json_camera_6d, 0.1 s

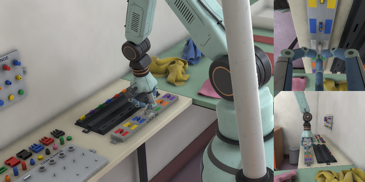R 41 56 1649, 17 80 58, -44 -46 77, 16, tips 0 -16 132, 14 8 132, -14 8 132. Base. Camera 855, -7 -88 -46
{"arm": {"position": [0.041, 0.056, 1.649], "rotation": [-0.883, 0.386, -0.267, -0.435, -0.464, 0.771], "gripper": 0.016, "thumb": [0.000, -0.016, 0.132], "index": [0.014, 0.008, 0.132], "middle": [-0.014, 0.008, 0.132]}, "base": [0.000, 0.000, 0.000]}

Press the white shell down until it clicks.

{"arm": {"position": [0.038, 0.055, 1.643], "rotation": [-0.904, 0.304, -0.301, -0.412, -0.430, 0.803], "gripper": 0.016, "thumb": [0.000, -0.015, 0.133], "index": [0.014, 0.008, 0.132], "middle": [-0.013, 0.008, 0.132]}, "base": [0.000, 0.000, 0.000]}
